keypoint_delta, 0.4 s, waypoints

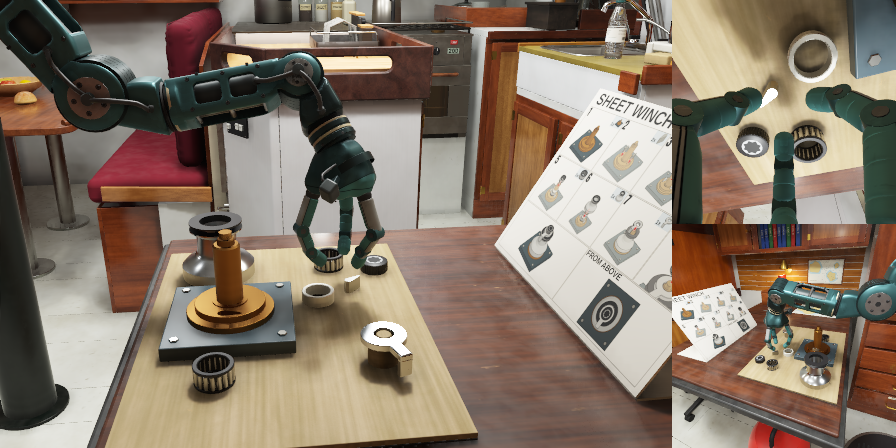R 4 349 792, -1 100 -1, -77 0 63, 41, tips 0 -29 152, 25 15 152, -25 14 152. Base. Camera 417, 0 36 93, 100 1 0

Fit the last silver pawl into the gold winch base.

R515506502505500497499500503t500500500i500500500m500500499 B500500500
